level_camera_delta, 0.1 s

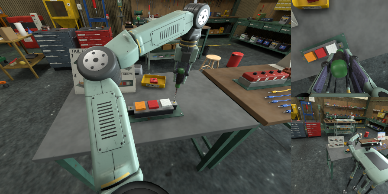R 164 281 475, -2 100 1, 98 2 -20, 28. Base. Head -7 40. Camera 496, 0 64 77, 100 0 0

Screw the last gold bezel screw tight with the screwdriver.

R499500500500438500494
